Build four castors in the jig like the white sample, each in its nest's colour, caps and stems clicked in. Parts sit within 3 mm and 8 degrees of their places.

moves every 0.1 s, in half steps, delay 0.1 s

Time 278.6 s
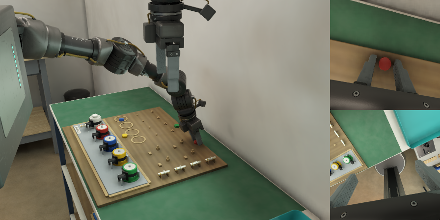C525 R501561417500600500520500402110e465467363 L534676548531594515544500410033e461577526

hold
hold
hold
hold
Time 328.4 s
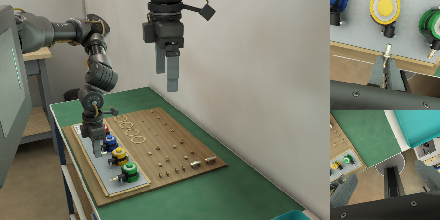C525 R501561417500600500520500402110e465467363 L439660498500600500544500410009e435561553

L504552503
L505542502
L503524501
hold
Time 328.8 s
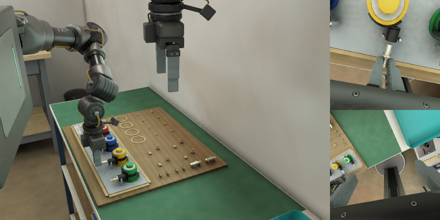C525 R501561417500600500520500402110e465467363 L439669498500600500543500410009e432568552

hold
hold
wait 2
L505500502
L511500504
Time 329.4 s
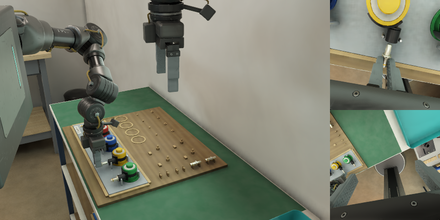C525 R501561417500600500520500402110e465467363 L439670498500600500544500410009e432569552

L519498506
L520498508
hold
hold
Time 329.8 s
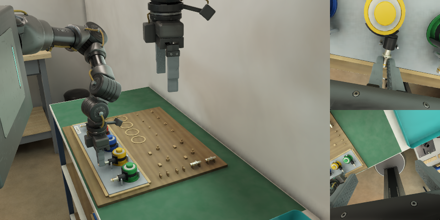C525 R501561417500600500520500402110e465467363 L442670500500600500544500410009e432568552

L500500500
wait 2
L508500503500496500500
L516500505
L522498509501496497500
